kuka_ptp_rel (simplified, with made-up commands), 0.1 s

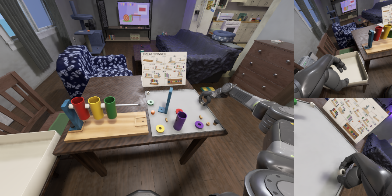R joints 64 73 -74 48 117 -43 -41, 495 -660 26, 0 0 -100, 100 2 0, 17, tips 16 30 124, 24 61 125, 6 63 125, -10 40 61, -21 40 55. L joints -8 63 63 102 92 -104 5, 311 523 275, 0 -35 -94, -100 -1 0, 26, tips 15 -26 124, 24 -67 126, 6 -67 126, -10 -41 66, -21 -39 60. Torso joints 234. Base. Head -21 37. Camera 119 -32 579, 69 -29 -67, -36 -93 3

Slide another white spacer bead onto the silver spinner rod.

R: PTP_REL {A1 0.22, A2 0.42, A3 0.03, A4 0.76, A5 -0.23, A6 -0.15, A7 0.61}
R: GRIP(2.1)
L: GRIP(26.0)
